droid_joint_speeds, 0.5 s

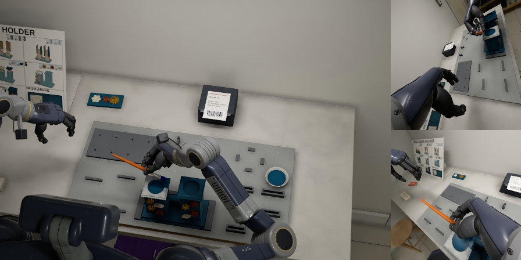R joints 44 69 -61 105 87 -79 55, 436 -36 190, -38 59 -71, 92 31 -24, 3, tips 17 37 124, 24 56 127, 6 54 124, -10 42 57, -20 38 53. L joints 56 78 -49 92 92 -96 -22, 484 241 221, 1 0 -100, -58 82 0, 60, tips 14 -9 124, 24 -84 125, 6 -84 125, -10 -40 66, -21 -39 60. Torso joints 486. Base. Camera -415 -357 1621, 57 12 -81, 18 -98 -2

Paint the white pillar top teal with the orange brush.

[-0.20, 0.06, -0.07, -0.02, -0.11, 0.11, 0.18, 1.00, 0.000, 0.000, 0.000, 0.000, 0.000, 0.000, 0.000, 0.000, 0.000, 0.000, 0.000, 0.000, 0.000, 0.000, 0.000, 0.00, -0.01, 0.00, 0.00, 0.00, 0.00, 0.00, 0.38, 0.000, 0.000, 0.000, 0.000, 0.000, 0.000, 0.000, 0.000, 0.000, 0.000, 0.000, 0.000, 0.000, 0.000, 0.000, 0.002, 0.000, 0.000, 0.000]
